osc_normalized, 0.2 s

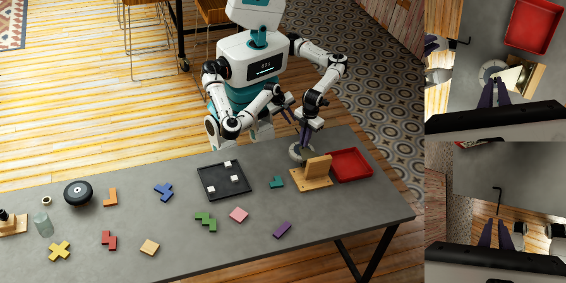R 281 93 909, 13 48 -87, -23 -84 -50, 16. L 497 -20 988, 1 0 -100, 99 16 1, 12. Base. Camera 1456 -1081 2342, -61 37 -70, 52 86 0

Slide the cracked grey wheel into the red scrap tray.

[0.000, 0.000, 0.000, 0.000, 0.000, 0.000, 0.75, 0.002, 0.001, 0.120, 0.000, 0.000, 0.000, 0.89, 0.000, 0.000, 0.000]
